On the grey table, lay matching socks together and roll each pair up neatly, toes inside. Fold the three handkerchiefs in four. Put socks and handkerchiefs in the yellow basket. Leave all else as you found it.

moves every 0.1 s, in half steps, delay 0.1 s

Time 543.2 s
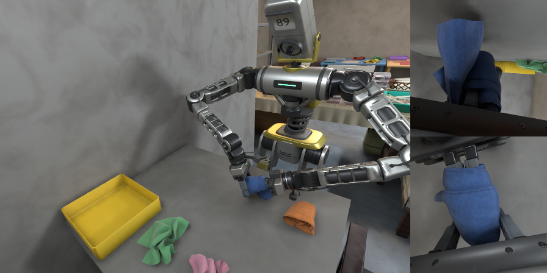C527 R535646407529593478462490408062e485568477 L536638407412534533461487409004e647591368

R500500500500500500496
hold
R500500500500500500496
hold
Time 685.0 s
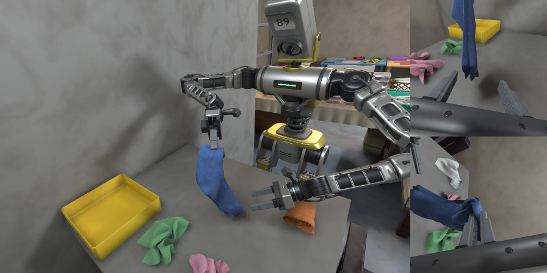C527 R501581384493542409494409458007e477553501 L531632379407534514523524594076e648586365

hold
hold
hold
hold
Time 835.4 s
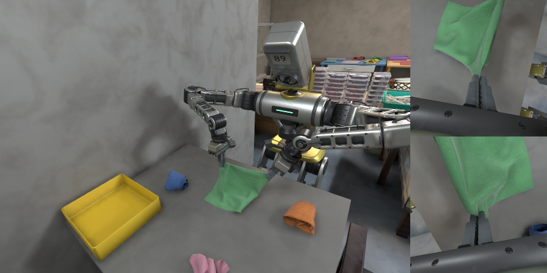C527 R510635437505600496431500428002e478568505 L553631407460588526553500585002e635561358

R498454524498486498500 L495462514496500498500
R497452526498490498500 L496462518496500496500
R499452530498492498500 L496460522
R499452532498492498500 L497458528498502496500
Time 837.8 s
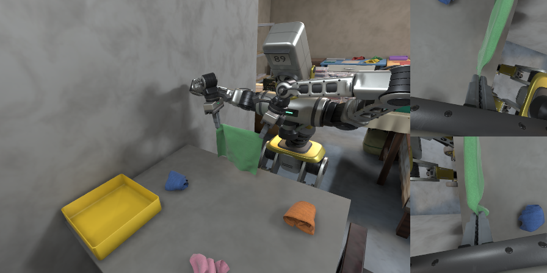C527 R508598465513599494452500412002e485565535 L551597431469593520555500583002e620537371

R500500500500500500500
hold
hold
hold
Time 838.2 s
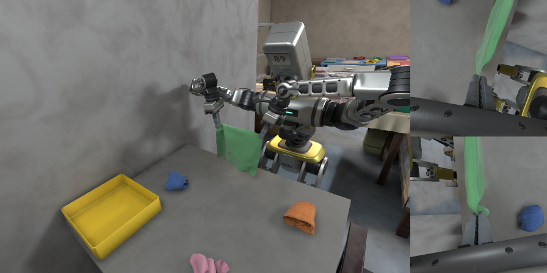C527 R509598465513599493453500412002e485565536 L551597431469593520555500583002e620537371

hold
hold
hold
hold
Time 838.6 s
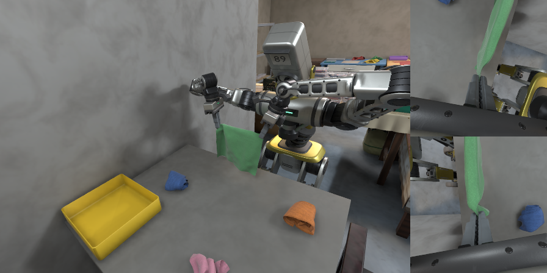C527 R509598465513599493453500412002e485565536 L551597431469593520555500583002e620537371

hold
hold
hold
R496504498500500502500 L498504496500500498500
R491510493502502504500 L493512489498500496500
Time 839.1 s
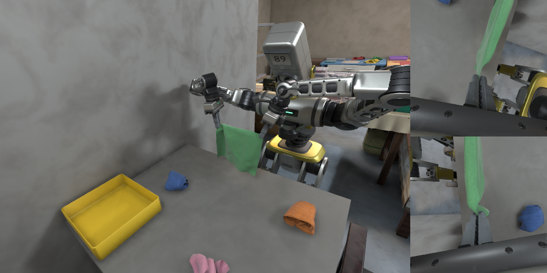C527 R508598465512599493453500412002e485565535 L551597431469593520555500583002e620537371

R483522484505502509500 L488524483493502491500
R478532478505504511500e494488477 L482534476491502487500
R476536474505504511500 L481538472491502487500
R478536474503504508500 L481540472493502489500e472508503
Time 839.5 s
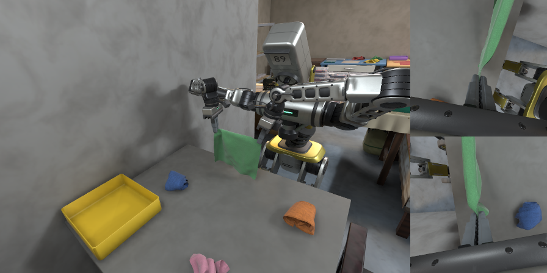C527 R505603461506600496451500413002e484564532 L548603427476596517556500583002e616538371

R480538474501502506500 L480540474495502493500
R478540476 L480540474
R478540476 L480540474
R480542476500500500500 L480542474
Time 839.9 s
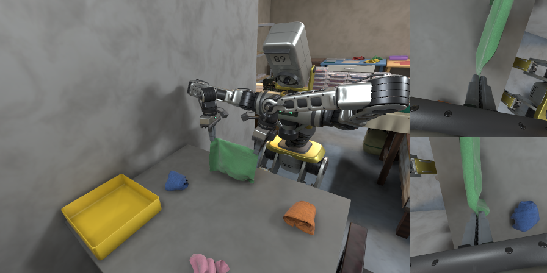C527 R500611456503600498450499414002e482564527 L544611421480597514557500582002e610541371

R480542476 L478542476
R480542474 L480542474
R478542474 L480542474
R480540476 L480540474e486520495
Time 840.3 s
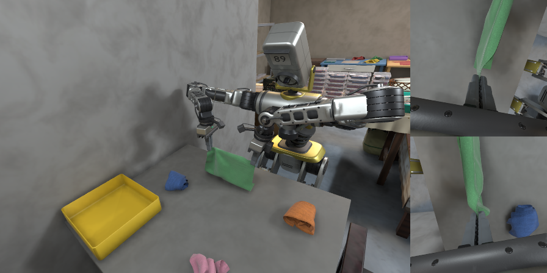C527 R496621450503600498450500414002e480567523 L539621416480597514557500582002e607547368

R478538474 L478540476e486518497
R478538474 L478538474
R478538474 L479536472
R477534472 L479532472
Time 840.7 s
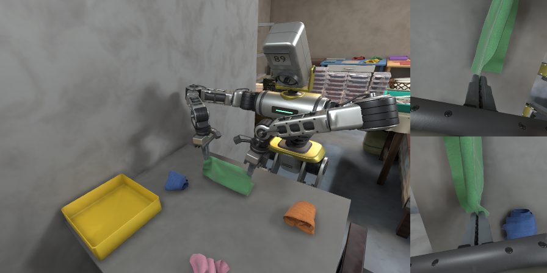C527 R491629445503600498450500414002e479569518 L535629410480597514557500582002e604552367

R477530472e497500470 L477532472
R477528470 L477530470
R475526467 L475526467
R473526467 L473524465e486520499
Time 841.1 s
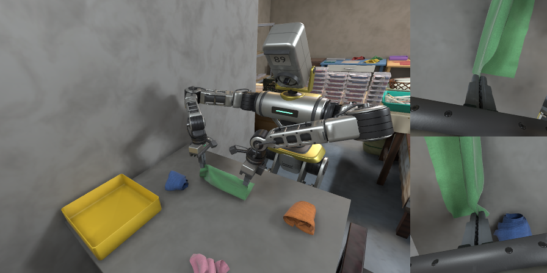C527 R487635439503600498450500414002e478570511 L530635405480597514557500582002e602558366

R471524465 L473526465e486518501
R471524465 L473524465
R471522465 L471522463
R470520463 L470520463
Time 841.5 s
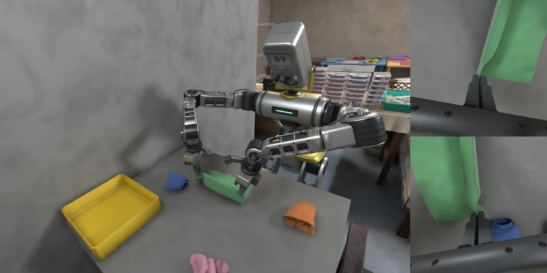C527 R480641431503600498450500414002e477572504 L524641396480597514557500582002e599563366

R470520463 L470520463
R471518463 L471518463
R479512472 L479512472
R486506483 L486506483
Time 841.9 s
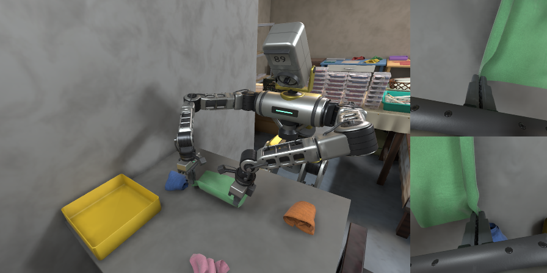C527 R474645423503600498450500414002e478575495 L517645388480597514557500582002e596569366

R493502493 L493502491
hold
hold
hold
R500494502 L502494502500498500500
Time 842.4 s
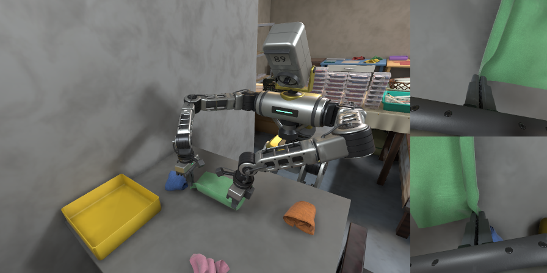C527 R473646421503600498450499414002e478576493 L516646387480597514557500582002e595570366

R502486504502498500500 L505488507498496498500e500480504
R507474511502494502500 L509476515498494496500
R510468519502492502500 L512468521496494496500
R510468521502494502500 L516466526497494494500
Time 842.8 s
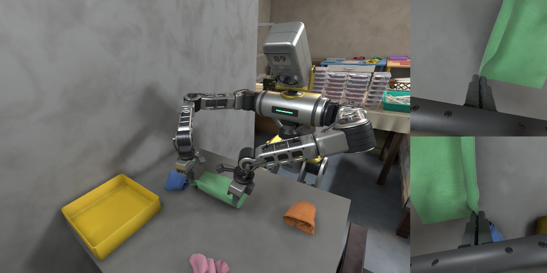C527 R474643422502600498451500413002e478574494 L517643388481597513555500584002e595567367

R512472521502494502500 L515472528497492494500
R512482523502492502500 L515482530498492496500
R512490525502494502500e500486522 L517490530498494496500
R515496528 L521496532
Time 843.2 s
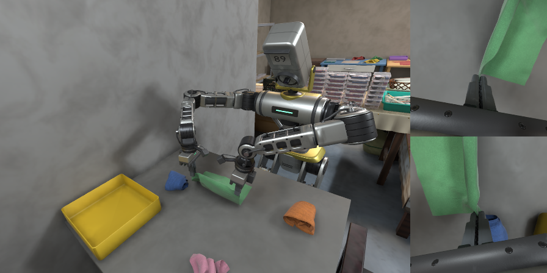C527 R476637427500600499456499410002e478571499 L520637394484598509550500587002e595561368

R515498528 L523498536
R515500530 L523500536e501482506
R517500530 L521500536
R515500530 L521500536
